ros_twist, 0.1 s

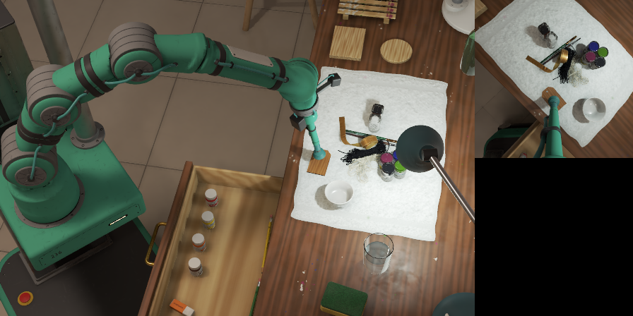R 301 637 151, 6 17 -98, 98 16 9, 40. Camera 1255 -98 1787, -52 27 -81, 54 84 -7

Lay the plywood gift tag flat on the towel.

twist: {linear: {x: -0.016, y: -0.039, z: 0.157}, angular: {x: 0.59, y: -0.23, z: 0.00}}
gripper: {position: 0.040}
